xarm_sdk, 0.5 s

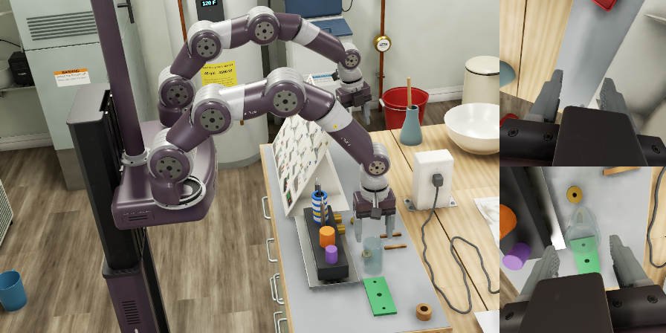R 531 -236 133, 1 1 -100, 100 -1 1, 68. L 590 216 203, 12 0 -99, -98 -17 -12, 51. Base. Camera 221 -1419 1131, 1 84 -54, 99 -7 -9
right.set_servo_cartesian([531.2, -236.1, 133.4, 179.7, -0.4, 89.3])
right.set_gripper_position(611)
left.set_servo_cartesian([589.9, 216.0, 202.6, -173.3, -1.0, -80.4])
left.set_gripper_position(461)
base.move(0.0, 0.0, 0.0)

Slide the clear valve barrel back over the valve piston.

right.set_servo_cartesian([530.5, -236.1, 81.9, 179.6, -0.3, 89.3])
left.set_servo_cartesian([589.8, 216.0, 202.6, -173.3, -1.0, -80.4])
base.move(0.2, 0.1, 0.0)
